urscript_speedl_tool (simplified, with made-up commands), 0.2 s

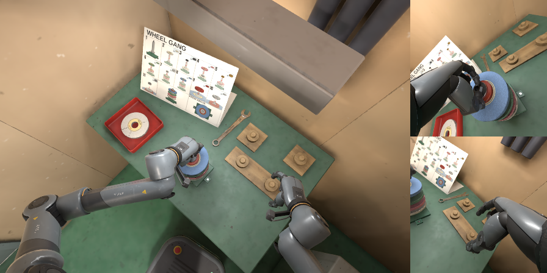R 211 847 118, -23 97 6, 28 1 96, 48, tips 17 2 124, 27 90 125, 6 44 75, -13 40 67. L -69 893 246, -2 100 0, -59 -1 -81, 5, tips 18 -31 106, 25 -61 108, 6 -44 71, -13 -41 63. Base. Camera 1076, -2 94 34, 100 2 0

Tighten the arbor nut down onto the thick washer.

right: speedl(in_tool([0.000, 0.000, 0.000, 0.00, 0.00, 0.00]), a=5)
right: rq_move(126)
right: set_thumb([0.000, 0.000, 0.000])
right: set_index([0.000, 0.000, 0.000])
right: set_middle([0.000, 0.000, 0.000])
right: set_ring([0.000, 0.000, 0.000])
left: speedl(in_tool([0.004, -0.008, 0.002, -0.01, -0.02, 2.05]), a=5)
left: rq_move(255)
left: set_thumb([0.002, -0.012, -0.001])
left: set_index([0.000, 0.006, -0.002])
left: set_middle([0.000, 0.000, -0.007])
left: set_ring([0.000, 0.000, -0.005])
set_base([0.000, 0.000, 0.00])
